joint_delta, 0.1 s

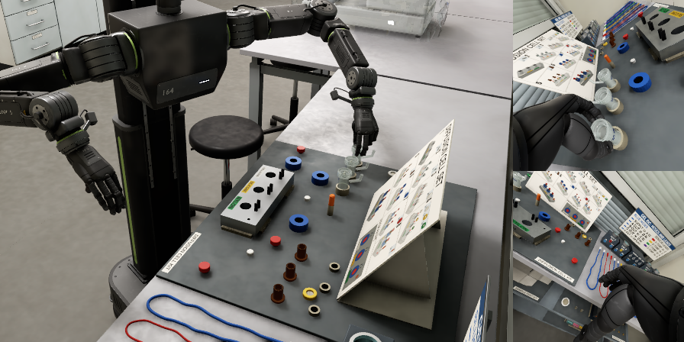R joints 119 112 -113 135 79 -64 12, 362 -370 981, 0 0 -100, 97 26 0, 81, tips 13 -10 103, 18 89 104, 3 90 105, -11 90 102, -24 88 86. L joints 98 88 -119 111 94 -34 -19, 443 366 873, 0 0 -100, -82 57 0, 31, tips 13 -18 104, 20 -61 105, 5 -62 105, -8 -34 53, -17 -33 48. Torso joints 700. Base. Camera 1211 -694 1602, -63 55 -54, 65 76 3

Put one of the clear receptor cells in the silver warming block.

R500501500500500500500500t500500500 L525517530522498447518485t501481495i499511498m500511497r500500498l500500498 B500500500
